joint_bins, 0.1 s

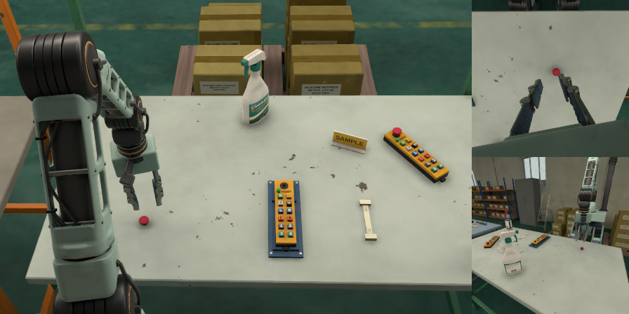R joints -9 30 -5 118 4 32 -14, 453 33 94, 0 -1 -100, -26 97 -1, 42. Torso joints 321. Base. Camera -329 -241 1085, 68 5 -73, 4 -100 -3

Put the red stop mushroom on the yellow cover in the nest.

126 133 129 129 129 122 130 78 128 128 128 128
